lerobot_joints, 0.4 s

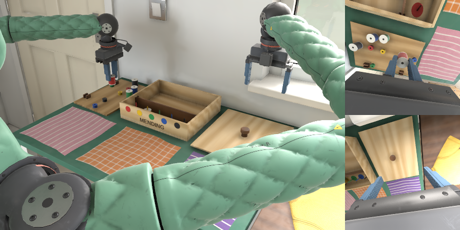R joints 107 49 -94 92 -79 98 -136, 828 -320 233, 0 0 -100, 0 -100 0, 110. L joints 103 53 -98 102 98 -90 -42, 783 298 133, 0 0 -100, -100 0 0, 28. Torso joints 491. Base. Camera -142 -595 671, 73 47 -50, 54 -84 0
{"right_j1.pos": 106.6, "right_j2.pos": 48.9, "right_j3.pos": -93.5, "right_j4.pos": 92.1, "right_j5.pos": -79.2, "right_j6.pos": 98.5, "right_j7.pos": -136.4, "right_grip.pos": 100, "left_j1.pos": 102.6, "left_j2.pos": 53.3, "left_j3.pos": -97.7, "left_j4.pos": 102.1, "left_j5.pos": 97.5, "left_j6.pos": -90.2, "left_j7.pos": -41.7, "left_grip.pos": 26, "t1.pos": 490.5, "forward.pos": 0.0, "left.pos": 0.0, "turn_left.pos": 0.0}

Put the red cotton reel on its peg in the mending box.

{"right_j1.pos": 106.6, "right_j2.pos": 48.9, "right_j3.pos": -93.5, "right_j4.pos": 92.1, "right_j5.pos": -79.2, "right_j6.pos": 98.5, "right_j7.pos": -136.3, "right_grip.pos": 100, "left_j1.pos": 102.2, "left_j2.pos": 47.5, "left_j3.pos": -96.9, "left_j4.pos": 104.1, "left_j5.pos": 98.3, "left_j6.pos": -89.4, "left_j7.pos": -34.0, "left_grip.pos": 20, "t1.pos": 490.2, "forward.pos": 0.1, "left.pos": 0.0, "turn_left.pos": 0.0}
